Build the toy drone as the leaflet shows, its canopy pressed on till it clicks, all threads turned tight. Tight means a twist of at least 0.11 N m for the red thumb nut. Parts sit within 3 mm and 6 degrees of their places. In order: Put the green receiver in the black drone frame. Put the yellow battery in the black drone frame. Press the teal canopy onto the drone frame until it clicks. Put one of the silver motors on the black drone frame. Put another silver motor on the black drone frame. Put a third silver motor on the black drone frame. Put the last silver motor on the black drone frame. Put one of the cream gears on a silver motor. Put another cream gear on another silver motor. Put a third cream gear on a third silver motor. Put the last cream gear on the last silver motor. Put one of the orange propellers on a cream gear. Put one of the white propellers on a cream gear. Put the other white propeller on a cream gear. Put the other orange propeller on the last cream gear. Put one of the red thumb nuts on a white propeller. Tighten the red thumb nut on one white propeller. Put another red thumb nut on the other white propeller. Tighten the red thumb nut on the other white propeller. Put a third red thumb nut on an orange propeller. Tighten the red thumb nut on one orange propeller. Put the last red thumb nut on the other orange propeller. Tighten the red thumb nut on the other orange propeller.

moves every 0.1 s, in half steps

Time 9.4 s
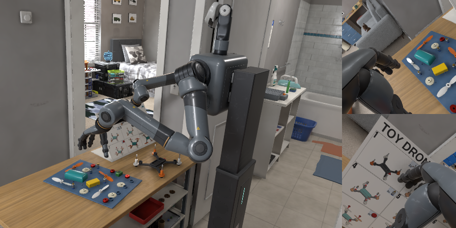C519 R441651645500600500419500558096t517487622i529606624m506607625r482607621e537573669 L431632513500600501581500442096t517513622i529394624m506393625r482393621e533609482

hold
hold
R497496499
R495488498501498497500e489482500
R492480494502498495500e478466497
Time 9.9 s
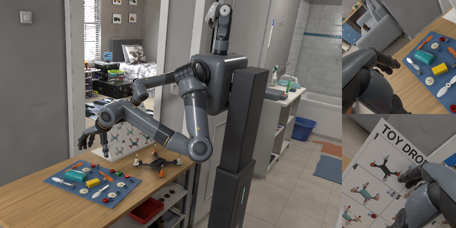C519 R440649644501600501418500557096t517487622i529606623m506607625r482607621e536572669 L431632513500600501581500442096t517513622i529394624m506393625r482393621e533609482

R490474495504498494500e473460495
R486466496508498493500e470452492
R485456499510498492500e466442488
R484448503510498492500e462430483
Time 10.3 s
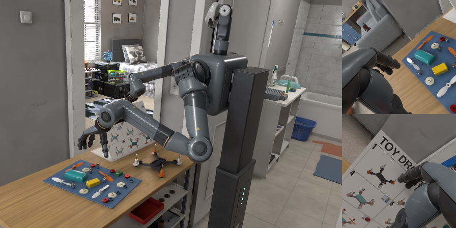C519 R437641644506600507417501556096t517487622i529606623m506607625r482607621e530561667 L431632513500600501581500442096t517513622i529394624m506393625r482393621e533609482

R483438512512500492500e466422482
R483426519514504491500e466412476
R483414523516508492500e470406468
R480402528518510496500e473400461
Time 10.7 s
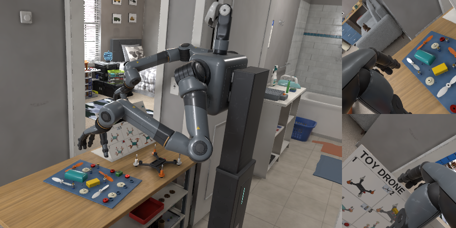C519 R433624649512598518420499560096t517487622i529606623m506607625r482607621e522542661 L431632513500600501581500442096t517513622i529394624m506393625r482393621e533609482

R480390534518512498500e480400456
R482378538519514500500e492398452
R485368535520518503500e497404448
R487360534519520506500e504408444
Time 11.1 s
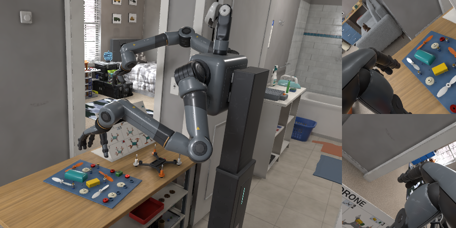C519 R430596658513594530428488568096t517487622i529606623m506607625r482607621e520520651 L431632513500600501581500442096t517513622i529394624m506393625r482393621e533609482

R491356529516518509500e510412444
R493354524515518512500e517420445
R498358518514518514500e519430447
R502368512512516515500e522438448
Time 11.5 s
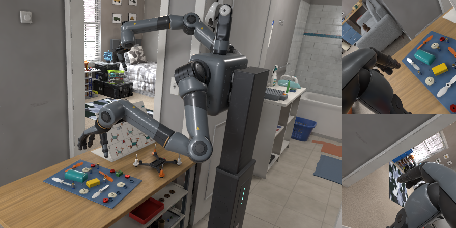C519 R428564663509592539440474575096t517487622i529606623m506607625r482607621e524502639 L431632513500600501581500442096t517513622i529394624m506393625r482393621e533609482

R505382507509514514500e521448452
R505396502507512514500e520458461
R506414500507510513500e518468468
R506438500505506509500e515478476
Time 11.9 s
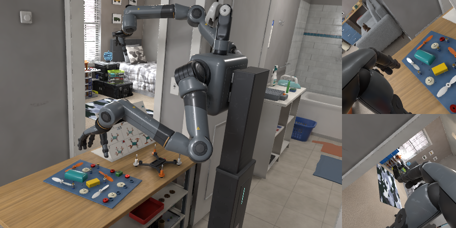C519 R429543663503590543449464578096t517487622i529606623m506607625r482607621e528492630 L431632513500600501581500442096t517513622i529394624m506393625r482393621e533609482

R504462499502504506500e509486484
R502484499
R501496502
hold
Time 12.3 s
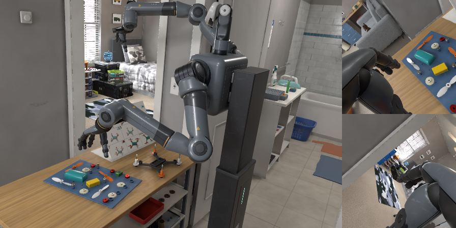C519 R430540663502590543451463579096t517487622i529606623m506607625r482607621e530490628 L431632513500600501581500442096t517513622i529394624m506393625r482393621e533609482

hold
hold
L499500503
L489498512501500502500e490500497
L472498529502500506500e476500492
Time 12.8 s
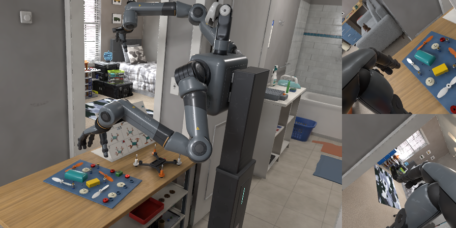C519 R430539663502590543451463579096t517487622i529606623m506607625r482607621e530490628 L430632514499600501581501441096t517513622i529394624m506393625r482393621e532609481

L453498548503498509500e462498488
L440496565505500513500e447496487
L430494584505502520500e433494483
L425492600506502523500e422488483
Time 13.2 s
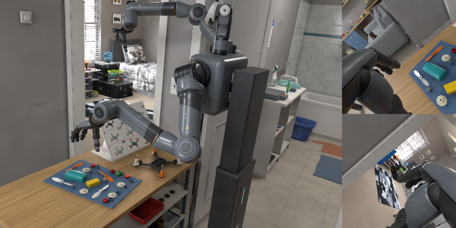C519 R430540663502590543451463579096t517487622i529606623m506607625r482607621e530490628 L417632528490599504580510442096t517513622i529394623m506393625r482393621e520608478

L428488614509506525500e412480484
L435486622508510529500e406470484
L444488624509516531500e402460486
L456492617508522529500e402450488
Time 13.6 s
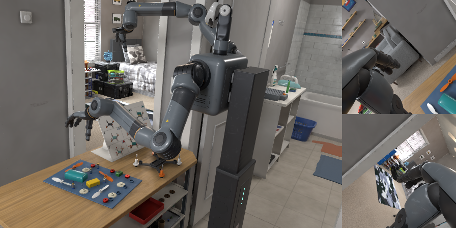C519 R430540663502590543451463579096t517487622i529606623m506607625r482607621e530490628 L402630554472595511572528437096t517513622i529394623m506393625r482393621e498602475

L469500604505526528500e406440491
L481508585504530524500e413432492
L491518560500534519500e423424493
L499526532496534512500e434420493
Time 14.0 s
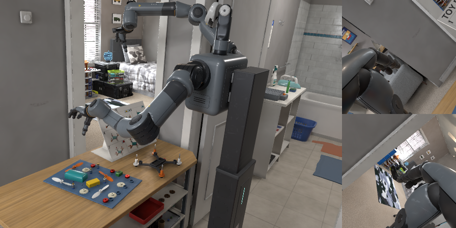C519 R430540664502590543451463579096t517487622i529606623m506607625r482607621e530490628 L397631572460590519554540426096t517513622i529394623m506393625r482393621e479587473

L501532504492534507500e445420494
L501536478487530500500e456420494
L498536458484524497500e465426497
L497530448483520495500
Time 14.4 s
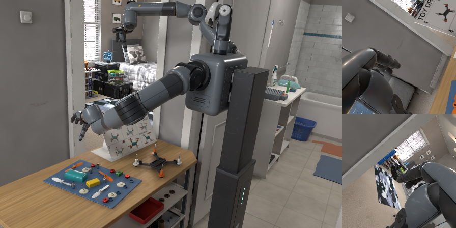C519 R429540663502590543451463579096t517487622i529606623m506607625r482607621e530490628 L397639570462590520532533411096t517513622i529394623m506393625r482393621e469571472

L498526446482514491500
L498516452487508492500
L498510465492506494500
L500506481
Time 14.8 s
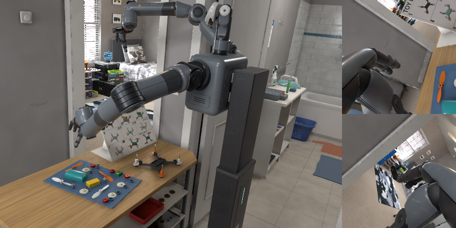C519 R430540663502590543451463579096t517487622i529606623m506607625r482607621e530490628 L397644560468594513526523406096t517513622i529394623m506393625r482393621e466562472

L500500494497500499500
hold
R500500500
hold
hold
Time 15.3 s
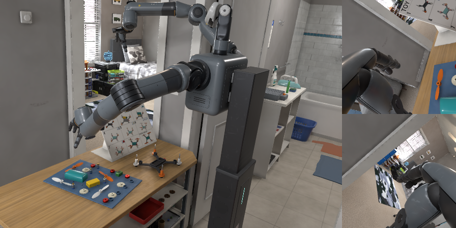C519 R429540663502590543451463579096t517487622i529606623m506607625r482607621e530491628 L397644559469594512526521406096t517513622i529394623m506393625r482393621e466560472

hold
L501498504501504502500
L508496516499512504500
L518494532496522508500
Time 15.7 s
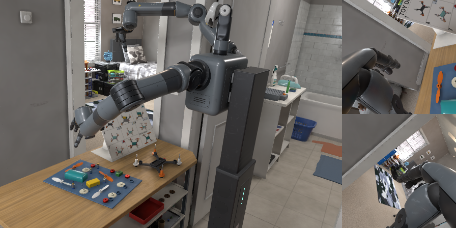C519 R429540663502590543451463579096t517487622i529606623m506607625r482607621e530491628 L398643561467593514520522404096t517513622i529394623m506393625r482393621e466561472

L529490547496534512500
L540486560496548518500
L554484570493560524500
L564482575493570528500
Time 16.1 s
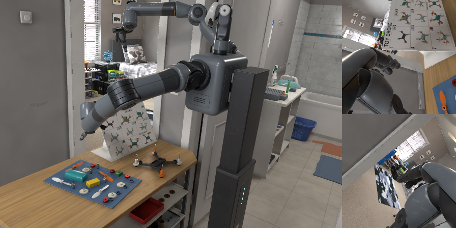C519 R429540663502590543451463579096t517487622i529606623m506607625r482607621e530491628 L408640575460588525478517404096t517513622i529394623m506393625r482393621e462561476

L575482575492580530500
L584484570489590536500e470494536
L591486561489598540500e469486538
L592490546487604541500e467480544
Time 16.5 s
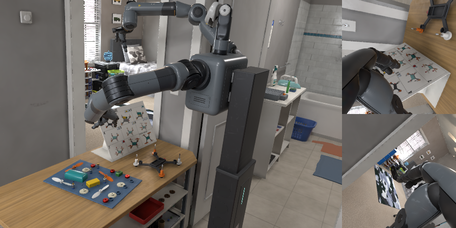C519 R429540663502590543451463579096t517487622i529606623m506607625r482607621e530490628 L427636590462579548419496442096t517513622i529394623m506393625r482393621e456560483

L588494528485608541500e466478548
L579498508484610544500e470474547
L566502489481612543500e470464549
L548504473476612540500e472462552
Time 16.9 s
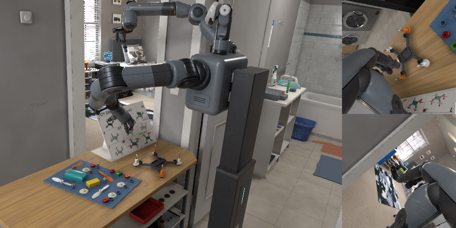C519 R430540663502590543451463579096t517487622i529606623m506607625r482607621e530490628 L444636591484576563410463522096t517513622i529394623m506393625r482393621e450553493

L525500457471606538500e475460549
Re500504500 L505496447468600535500e480454547
L486488441463594532500e484452546
L468478439459584529500e488452544
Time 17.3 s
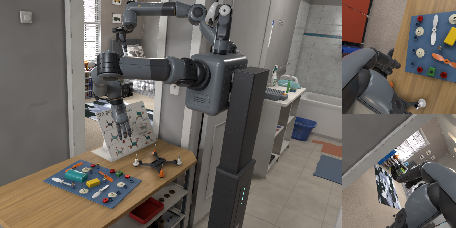C519 R429540663502590543451463579096t517487622i529606623m506607625r482607621e530490628 L444635578506588547463459583096t517513622i529394623m506393625r482393621e445543502

L458472441458572525500e492454539
L453466444457562523500e495456535
L451460451460552520500e498462530
L454458461464542517500e500466523
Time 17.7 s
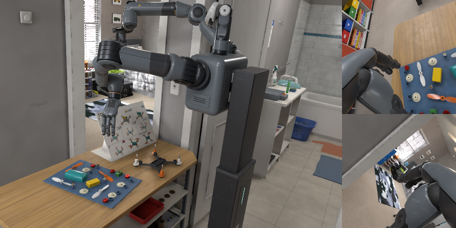C519 R429540663502590543451463579096t517487622i529606623m506607625r482607621e530490628 L434628566506598517510483598096t517513622i529394623m506393625r482393621e445534509

L461462467469532515500e501472521
L471468476477522512500e502478516
L480478484484512508500
L490488491491506503500
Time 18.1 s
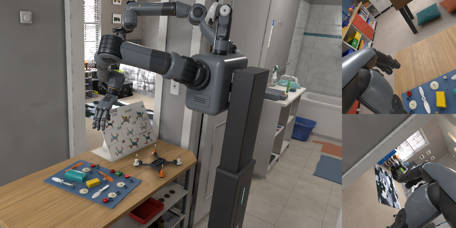C519 R430540663502590543451463579096t517487622i529606623m506607625r482607621e530490628 L428622560500600501526499597096t517513622i529394623m506393625r482393621e445529511

hold
hold
hold
B496500492
B487500476
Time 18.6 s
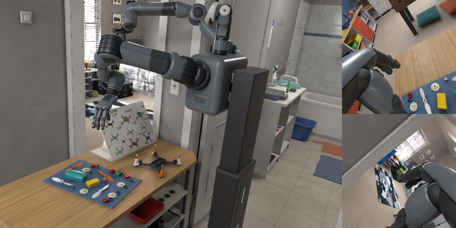C519 R430540664502590543451463579096t517487622i529606623m506607625r482607621e530490628 L428622561500600500527500596096t517513622i529394623m506393625r482393621e445529512

R506498500 L503498501 B478501456
R515494501 L510496503 B472502444
B470502442
B473501451
